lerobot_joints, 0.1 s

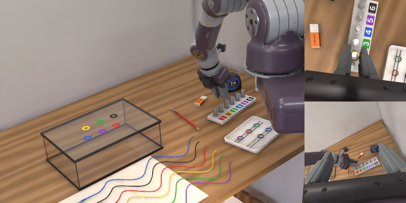R joints -9 3 58 96 -48 -52 -139, 500 10 395, 63 69 -37, 59 -73 -36, 94. L joints 17 54 67 25 48 29 79, 537 252 78, 31 -28 -91, -67 -74 0, 19. Torso joints 831. Camera -928 407 864, 88 5 -48, 1 -100 -7
{"right_j1.pos": -8.6, "right_j2.pos": 2.5, "right_j3.pos": 57.8, "right_j4.pos": 96.3, "right_j5.pos": -48.5, "right_j6.pos": -51.5, "right_j7.pos": -138.6, "right_grip.pos": 100, "left_j1.pos": 17.1, "left_j2.pos": 53.6, "left_j3.pos": 67.3, "left_j4.pos": 25.5, "left_j5.pos": 47.6, "left_j6.pos": 29.2, "left_j7.pos": 79.3, "left_grip.pos": 21, "t1.pos": 831.5}

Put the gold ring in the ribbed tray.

{"right_j1.pos": -8.6, "right_j2.pos": 2.8, "right_j3.pos": 58.2, "right_j4.pos": 96.1, "right_j5.pos": -48.2, "right_j6.pos": -51.9, "right_j7.pos": -139.1, "right_grip.pos": 100, "left_j1.pos": 16.8, "left_j2.pos": 48.5, "left_j3.pos": 74.9, "left_j4.pos": 24.2, "left_j5.pos": 49.5, "left_j6.pos": 28.1, "left_j7.pos": 77.4, "left_grip.pos": 18, "t1.pos": 834.9}
